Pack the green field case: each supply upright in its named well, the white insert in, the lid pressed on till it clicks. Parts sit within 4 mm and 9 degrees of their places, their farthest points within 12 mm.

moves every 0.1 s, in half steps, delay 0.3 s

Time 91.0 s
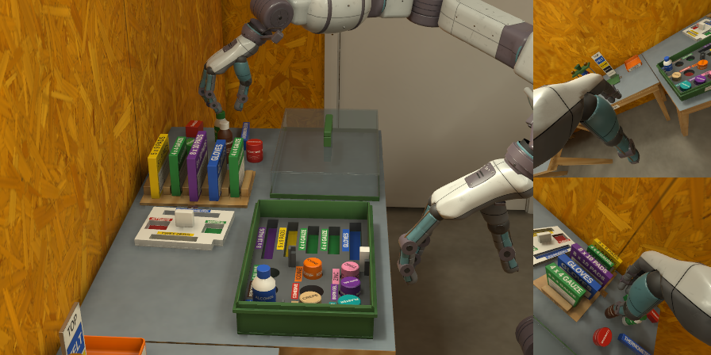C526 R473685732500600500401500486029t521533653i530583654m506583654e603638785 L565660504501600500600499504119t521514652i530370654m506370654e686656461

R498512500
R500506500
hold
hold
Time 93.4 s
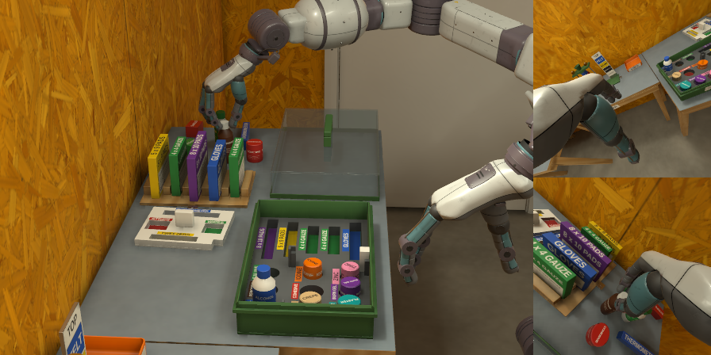C526 R471699738499600501401499486015t522540653i530574654m505577655e604644786 L566660504501600500600499504119t521514652i530370654m506370654e686655461

R500482500t500511497i500495498m501495498
R500490500t501512497i500494498m500494498
Rt501513496i500493498m500494497
Rm500493497
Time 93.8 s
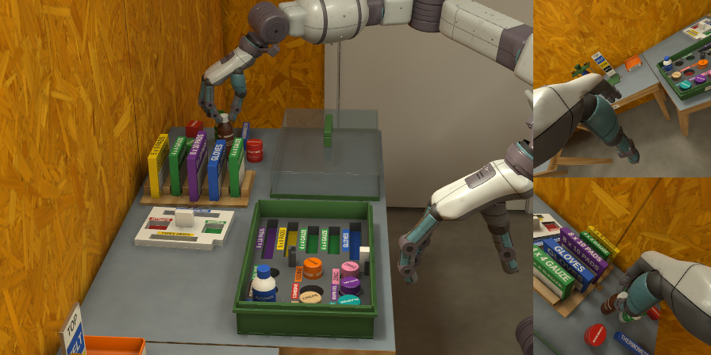C526 R471695738499600501401499486014t522541653i530573654m506577655e604642786 L566660504501600500600499504119t521514652i530370654m506370654e686656461

Rt501513496
hold
R500490500
R500476500
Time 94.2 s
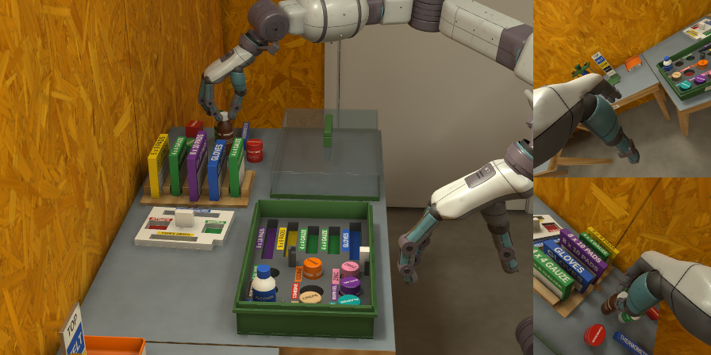C526 R471694738499600501401499486013t522541653i530573654m506577655e604641786 L565660504501600500600499504119t521514652i530370654m506370654e686655461

R500454498
R501436492
R504418474500498500500e495466490
R507412452e487460483 Le498504498
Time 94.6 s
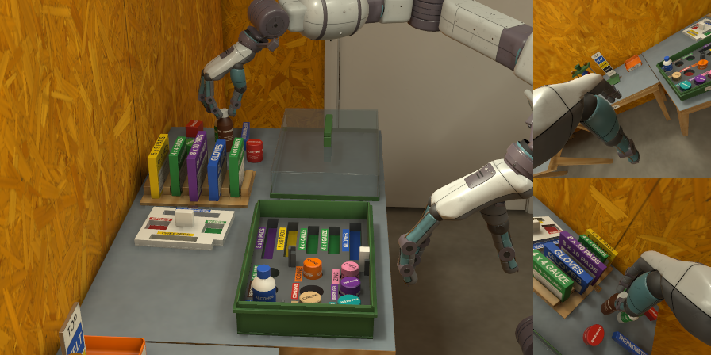C526 R471691738499600501401499486013t522541653i530573654m506577655e604641786 L565660504501600500600499504119t521514652i530370654m506370654e686655461

R511420427e485462481
R516442409502498500500e481468479
R517460397e480470477
R517474393500498500500e474472472
